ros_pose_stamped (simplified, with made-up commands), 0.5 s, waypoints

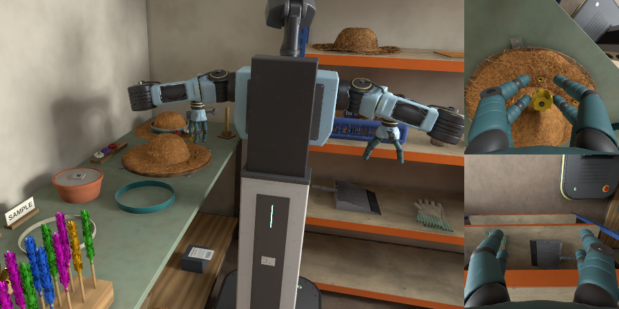R 271 -388 845, 0 0 -100, 0 100 0, 112, tips 19 -66 131, 19 66 131, -19 66 131, -19 -66 131. L 270 383 847, -3 -1 -100, -80 -60 3, 34, tips 19 25 131, 19 -25 131, -19 -25 131, -19 26 131. Base. Camera -1184 -82 1386, 91 19 -37, 22 -98 3
right_pose: {position: {x: 0.2712, y: -0.3881, z: 0.8452}, orientation: {x: 0.000, y: -1.000, z: 0.000, w: 0.001}}
right_gripper: {position: 0.1117}
right_thumb: {thumb_x: 0.0186, thumb_y: -0.0659, thumb_z: 0.1311}
right_index: {index_x: 0.0186, index_y: 0.0657, index_z: 0.1312}
right_middle: {middle_x: -0.0186, middle_y: 0.0657, middle_z: 0.1312}
right_ring: {ring_x: -0.0186, ring_y: -0.0657, ring_z: 0.1312}
left_pose: {position: {x: 0.2703, y: 0.3831, z: 0.8473}, orientation: {x: 0.894, y: -0.449, z: -0.008, w: 0.011}}
left_gripper: {position: 0.0343}
left_thumb: {thumb_x: 0.0187, thumb_y: 0.0254, thumb_z: 0.1311}
left_index: {index_x: 0.0186, index_y: -0.0251, index_z: 0.1311}
left_middle: {middle_x: -0.0186, middle_y: -0.0252, middle_z: 0.1312}
left_ring: {ring_x: -0.0186, ring_y: 0.0256, ring_z: 0.1312}
base: {forward: 0.0000, left: 0.0000, turn_left: 0.000}

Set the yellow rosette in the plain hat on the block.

right_pose: {position: {x: 0.2711, y: -0.3881, z: 0.8452}, orientation: {x: 0.000, y: -1.000, z: 0.000, w: 0.001}}
right_thumb: {thumb_x: 0.0186, thumb_y: -0.0658, thumb_z: 0.1312}
left_pose: {position: {x: 0.2783, y: 0.3746, z: 0.8213}, orientation: {x: 0.893, y: -0.450, z: -0.009, w: 0.011}}
left_gripper: {position: 0.0341}
left_index: {index_x: 0.0186, index_y: -0.0254, index_z: 0.1312}
left_middle: {middle_x: -0.0186, middle_y: -0.0242, middle_z: 0.1302}
left_ring: {ring_x: -0.0186, ring_y: 0.0234, ring_z: 0.1310}
base: {forward: -0.0002, left: 0.0000, turn_left: 0.000}
